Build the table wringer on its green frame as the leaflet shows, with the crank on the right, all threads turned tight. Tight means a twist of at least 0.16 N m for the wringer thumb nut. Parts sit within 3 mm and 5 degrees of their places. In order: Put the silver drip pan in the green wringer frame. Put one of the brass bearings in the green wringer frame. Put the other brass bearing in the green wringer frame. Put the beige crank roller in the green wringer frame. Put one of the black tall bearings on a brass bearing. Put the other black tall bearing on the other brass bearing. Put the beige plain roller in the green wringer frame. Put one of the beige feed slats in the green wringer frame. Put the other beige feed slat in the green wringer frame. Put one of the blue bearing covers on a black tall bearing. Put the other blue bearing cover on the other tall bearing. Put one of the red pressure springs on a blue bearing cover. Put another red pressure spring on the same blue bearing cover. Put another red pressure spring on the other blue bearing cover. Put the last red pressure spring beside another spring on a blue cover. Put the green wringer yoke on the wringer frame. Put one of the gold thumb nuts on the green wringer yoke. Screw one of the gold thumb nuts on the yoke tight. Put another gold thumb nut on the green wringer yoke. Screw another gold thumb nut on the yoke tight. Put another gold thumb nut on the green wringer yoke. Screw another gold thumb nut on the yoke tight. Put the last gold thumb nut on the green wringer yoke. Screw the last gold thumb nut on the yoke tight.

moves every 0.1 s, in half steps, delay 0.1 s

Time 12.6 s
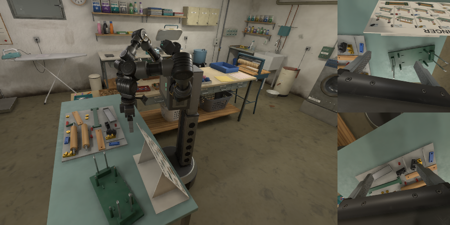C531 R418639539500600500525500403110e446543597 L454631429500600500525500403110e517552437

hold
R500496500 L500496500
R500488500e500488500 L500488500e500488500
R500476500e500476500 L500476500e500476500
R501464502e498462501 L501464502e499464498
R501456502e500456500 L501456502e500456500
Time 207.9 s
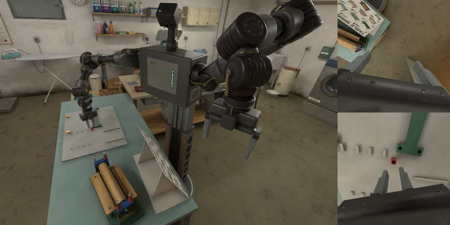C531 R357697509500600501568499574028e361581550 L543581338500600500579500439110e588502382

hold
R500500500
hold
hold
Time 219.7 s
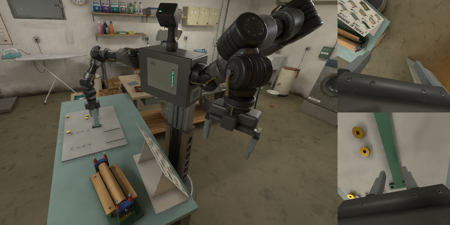C531 R351696545500600500591500541042e371574574 L543581338500600500579500439110e588502382

R473526564
R470530567
R475534555
R485536534
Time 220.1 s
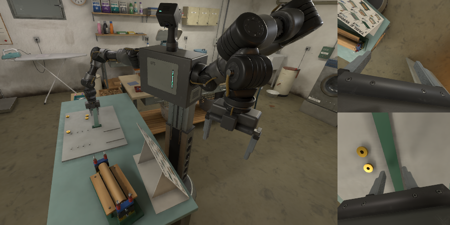C531 R346701557500600501591500541042e371576573 L543581338500600500579500439110e588502382

R494538514
R499534504
R501522502
hold
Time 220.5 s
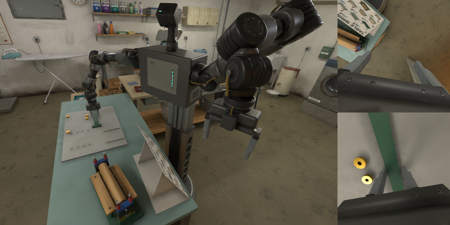C531 R345708559500600500591500541042e369580569 L543581338500600500579500439110e588502382

R500502500
R500500500498500501476
hold
hold
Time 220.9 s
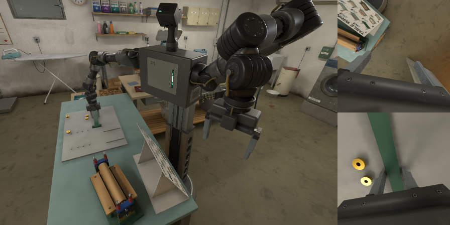C531 R345709560500600500591500541042e369581568 L543581338500600500579500439110e588502382

hold
hold
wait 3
R502474493
R508448485
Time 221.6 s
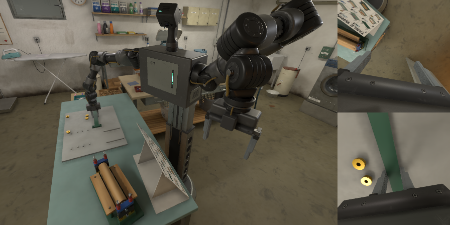C531 R345709560500600500591500541032e369581569 L543581338500600500579500439110e588502382

R520434461500500500500
R536440437499498498500
R549444404499496498500
R556450387500494500500
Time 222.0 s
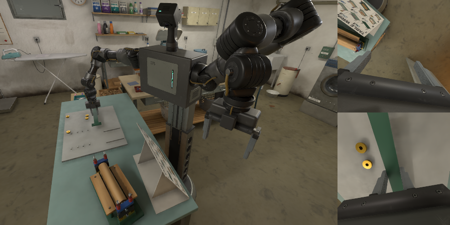C531 R349697551500600500591500542032e372575574 L543581338500600500579500439110e588502382

R561454375
R563454375499494498500
R562454377
R563454375498494499500
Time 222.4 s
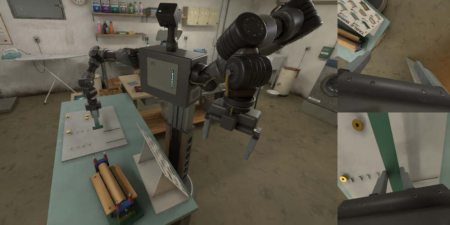C531 R359689530499600501590500544032e370575571 L543581338500600500579500439110e588502382

R565454374498494499500
R563454377499494498500
R563452375499494498500
R561454375500494500500
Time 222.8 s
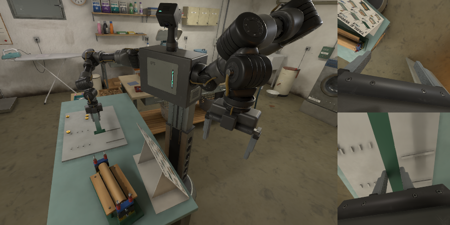C531 R373679503500600500588500548032e363577556 L543581338500600500579500439110e588502382

R563454377500494500500e472500362
R563454377500494500500e481494351
R563452377499494498500e491474344
R565454376499494498500e502454339
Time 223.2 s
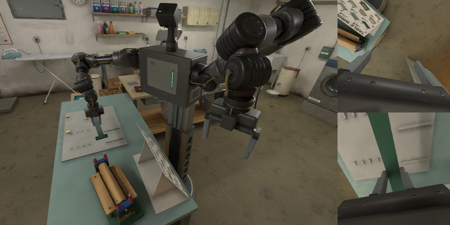C531 R383672482500600500586500550032e357578530 L543581338500600500579500439110e588502382

R563454375500494500500e516448337
R563458375500494500500e529452345
R565466374e542454354
R565476374498494499500e553464361 Le500500500
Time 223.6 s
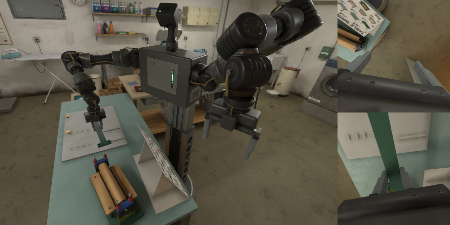C531 R397663454500600501584500554032e359570498 L543582338500600500579500439110e588502382

R565482374498494501500e562480371 Le500498500
R566490372498494501500e568496379
R566494372498494501500e577502387 Le500500500
R566496370498494499500e582502396
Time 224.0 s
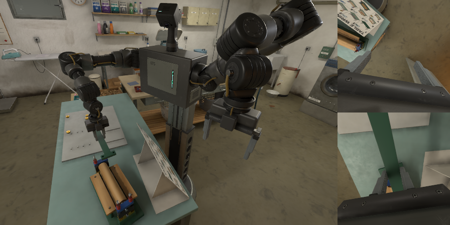C531 R410660429500600501582500557032e371565472 L543581338500600500579500439110e588502382

R566496372498494499500e591502400 Le500500500
R566496372498496501500
R563494377498496501500
R559496382498496501500
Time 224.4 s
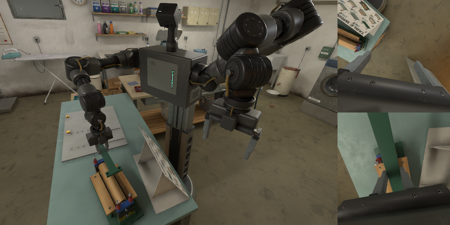C531 R421660407500600501581500559032e389566451 L543581338500600500579500439110e588502382

R547496407498496501500
R533498434498496501500
R513496467
R502496491
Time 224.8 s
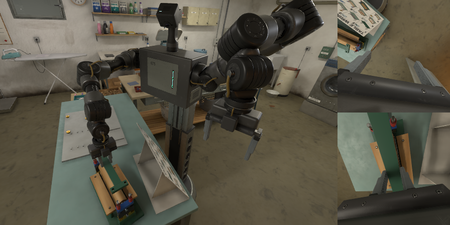C531 R432660386500600501579500562032e408568439 L543582337500600500579500439110e588502382

hold
hold
R500498500
hold
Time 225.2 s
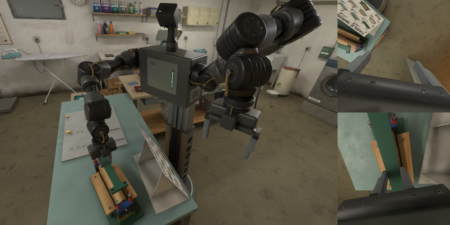C531 R431660386500600500579500562032e409568438 L543581338500600500579500439110e588502382

hold
R514496483
R524498470
R531502464
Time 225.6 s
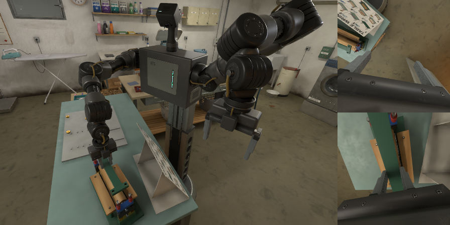C531 R433660384500600500579500562032e410568437 L543581338500600500579500439110e588502382

R523510472
R514520483
R505528494
R498526501
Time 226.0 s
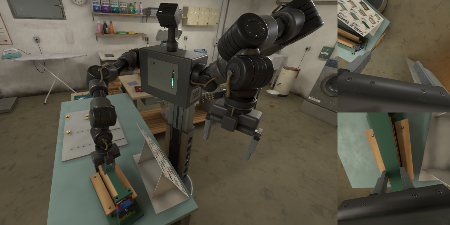C531 R437663379500600500579500562032e420571433 L544582337500600500579500439110e588502382

R499516502
R499512502
hold
hold
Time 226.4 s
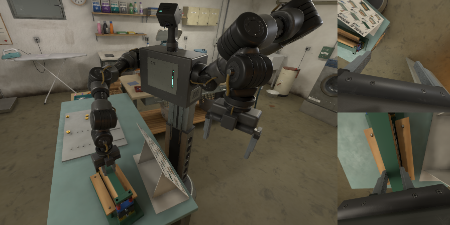C531 R437665379500600500579500562032e421573433 L543581338500600500579500439110e588502382

hold
hold
R499494502
R499476502
R490466509e478470509
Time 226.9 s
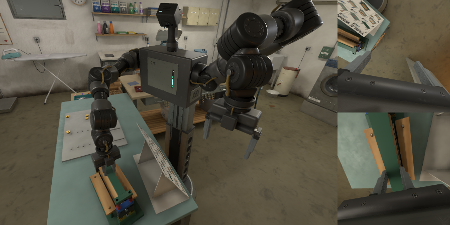C531 R437665379500600500579500562032e421573433 L543581338500600500579500439110e588502382

R483470522e464468513
R475480535
R472486540
R479490527
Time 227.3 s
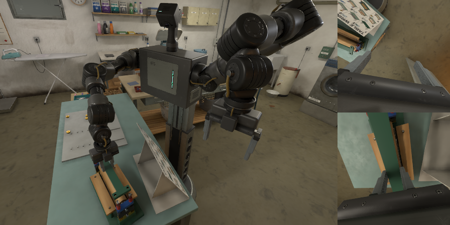C531 R434660382500600500579500562032e414568435 L543581338500600500579500439110e588502382

hold
hold
hold
hold
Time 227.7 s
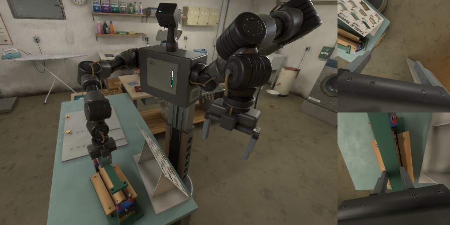C531 R431659385500600500579500562032e410567438 L543581338500600500579500439110e588502382

hold
hold
R497496505
hold
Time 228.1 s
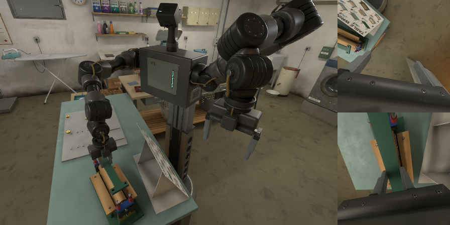C531 R432659385500600500579500562032e410567437 L543581338500600500579500439110e588502382

R499496502
hold
hold
hold
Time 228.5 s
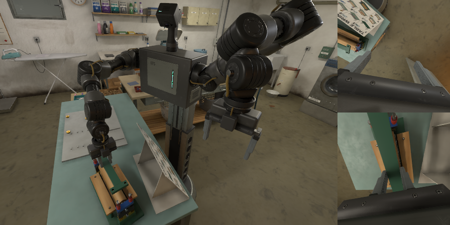C531 R431659386500600500579500562032e409567438 L543581338500600500579500439110e588502382

R514498483
R526500469
R531506466
R523514472
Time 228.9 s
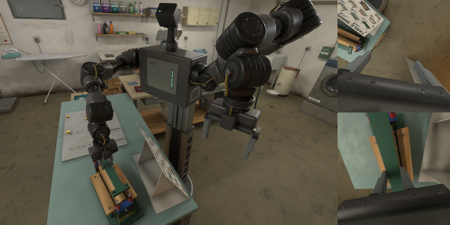C531 R434659382500600500579500562032e414567436 L543581338500600500579500439110e588502382

R512524486
R503528497
R497526503
R496518501
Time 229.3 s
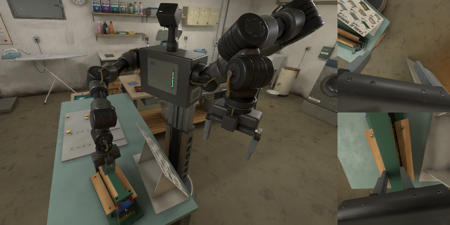C531 R437665379500600500579500562032e420571433 L543582338500600500579500439110e588502382

hold
R502500499
hold
hold
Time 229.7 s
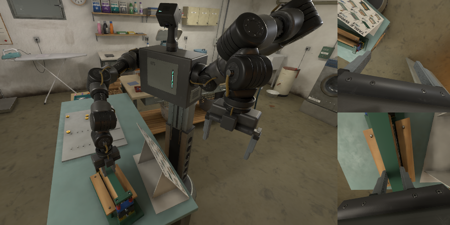C531 R436667379500600500579500562032e420573433 L543581338500600500579500439110e588502382

hold
R499510502
R501524502
R501528502
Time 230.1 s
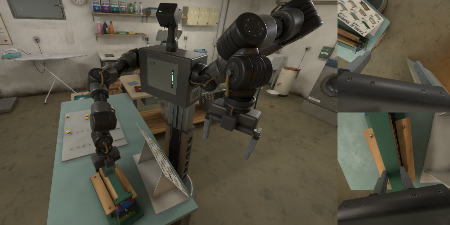C531 R436668379500600500579500562032e420574433 L543581338500600500579500439110e588502382

R502520499
R500508500
hold
hold
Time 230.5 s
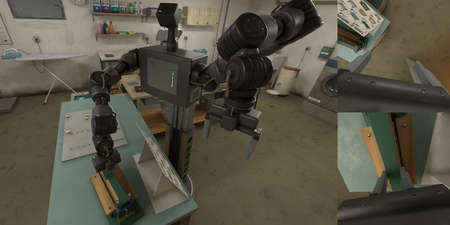C531 R436672379500600500579500562032e422577433 L543581338500600500579500439110e588502382

hold
hold
R500498500
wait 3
R501500502500500500510
R501500502500500500508
hold
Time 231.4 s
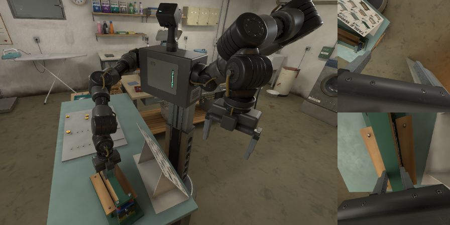C531 R436672379500600500579500562032e422577433 L543581338500600500579500439110e588502382

hold
hold
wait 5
R499500498
R501500498
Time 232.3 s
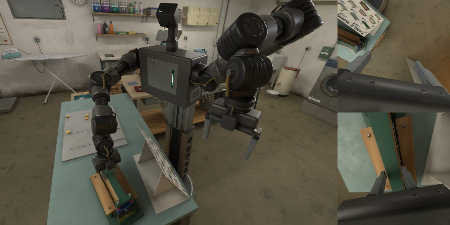C531 R436672379500600500579500562040e422577433 L543581338500600500579500439110e588502382

hold
hold
hold
R495476506
R492454515500500500496
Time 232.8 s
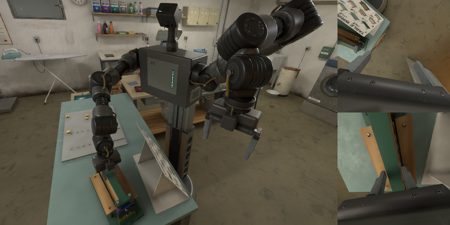C531 R437672379500600500579500562040e422577433 L543581338500600500579500439110e588502382

R479446533500494500500
R467458556500488500500
R445472583500484500500
R433484603502480499500e384474566
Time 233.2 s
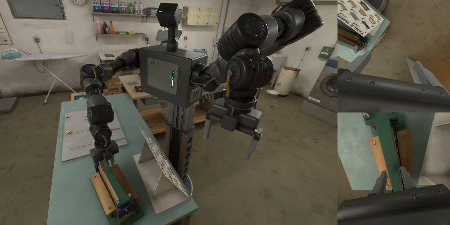C531 R433663385500600500576501565036e411570437 L543582338500600500579500439110e588502382

R424492616502478499500e383474577
R423494621502476499500
R422500623502476499500
R425508620502476499500
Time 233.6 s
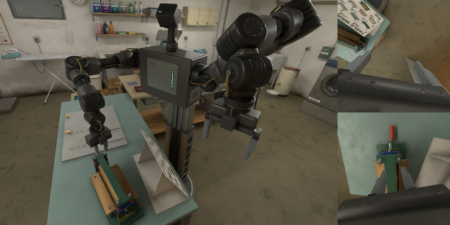C531 R419661406499600499566501575036e389565451 L543581338500600500579500439110e588502382

R425522620502478499500
R425530620502478499500e422510603
R425534618502478499500e433512605
R425534618500478500500e439510610
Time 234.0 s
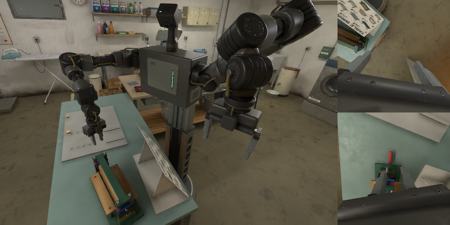C531 R405664429499600500554500584036e372566471 L543581338500600500579500439110e588502382

R427536620500478500500e444514621
R428534617500478500500e452514625
R428534615500478500500e462516626
R427536618500478500500e470510630
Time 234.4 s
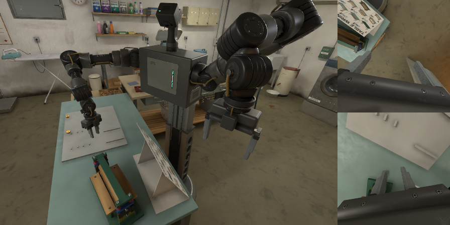C531 R391671452500600500541501591036e361569494 L543581338500600500579500439110e588502382

R428534615500478500500e479522640
R427534618502478499500e488526643
R426534616500478500500e501524635
R425534614500476500500
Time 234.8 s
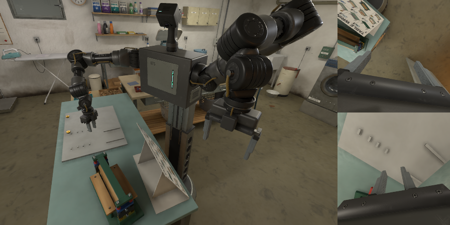C531 R375679478500600500524500597036e356573521 L543581338500600500579500439110e588502382

R426534616500476500500e516514625
R426534616500478500500
R426534616501478502500
R428534615499478502500
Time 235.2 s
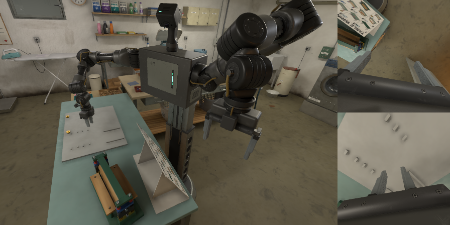C531 R360685501501600500509500600036e359576545 L543581338500600500579500439110e588502382

R427534618498476501500
R427534618500478500500
R426532616500478500500
R427534613501478502500
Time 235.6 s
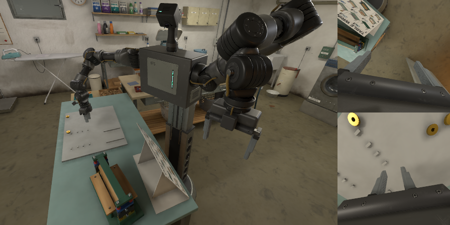C531 R348692521501600500496500600036e364576559 L543581338500600500579500439110e588502382

R427532613501478502500
R433530605501478502500
R446524585501482502500
R461516558501488502500
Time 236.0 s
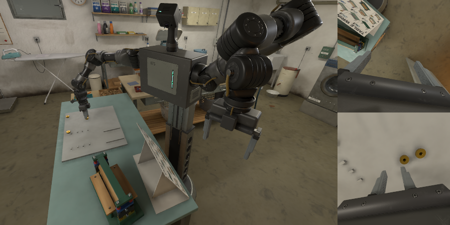C531 R332699546500600500479500598036e366578563 L543581338500600500579500439110e588502382

R481508529500494500500
R493502511
hold
hold
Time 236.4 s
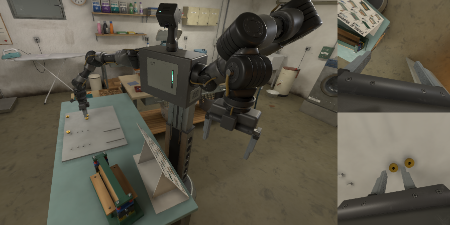C531 R329700551501600500475500597036e366581562 L543581338500600500579500439110e588502382

hold
R502520501
R502538501
R502544499
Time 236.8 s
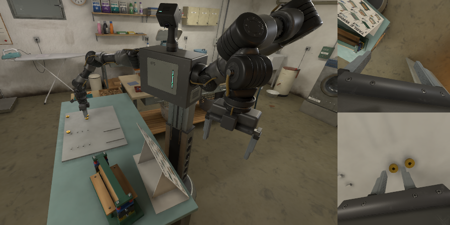C531 R329702551500600500475500597036e366581562 L543581338500600500579500439110e588502382

R499534498
R499520498
hold
hold
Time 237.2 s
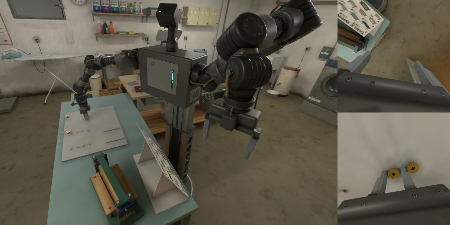C531 R329708551500600500475500597036e365586557 L543581338500600500579500439110e588502382

R502498501500500500476
hold
R500500500
hold
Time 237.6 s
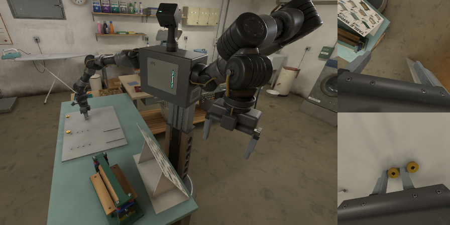C531 R329708551500600500475500597026e365586558 L543581338500600500579500439110e588502382

hold
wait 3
R503474495
R507450488500498500500
R518436468498482501500
